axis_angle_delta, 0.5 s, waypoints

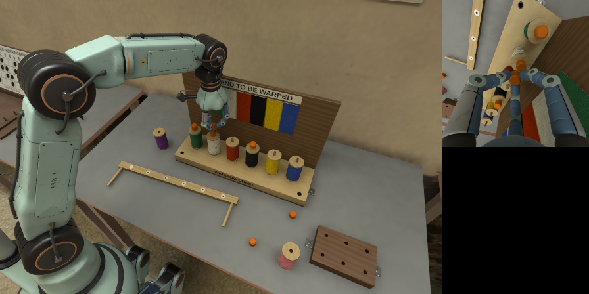R 461 -185 190, -1 1 -100, 100 -6 -1, 16, tips 0 -17 146, 14 8 146, -13 7 147. Base. Camera -62 -487 753, 59 31 -75, 43 -90 -4

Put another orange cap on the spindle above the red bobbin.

position: 2.0 -7.3 -1.5; rotation: -0.11 -0.10 0.99 3.3; gripper: 0.1; thumb: 0.0 1.4 -0.6; index: -1.7 -1.0 -1.0; middle: 1.8 -1.0 -1.1
